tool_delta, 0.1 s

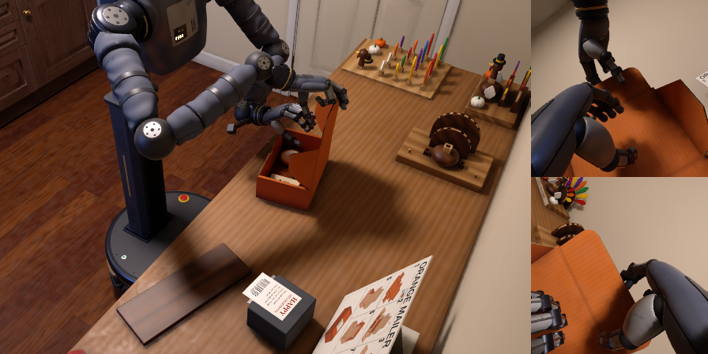R 206 833 1149, 48 85 -22, 87 -42 26, 74, tips 15 2 124, 23 92 125, 6 91 125, -10 40 66, -21 39 60. L 156 938 1181, 74 31 -59, -25 95 19, 54, tips 15 -12 124, 21 -81 125, 4 -81 125, -12 -82 122, -28 -84 110. Base. Camera 1118, 4 68 73, 100 -6 0

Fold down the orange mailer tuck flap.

R511481485500500500499t500501500i500500500m500500500r500500499l500500500 L500499500t500500500i500500500m500500500r500501500l500500500 B500500500
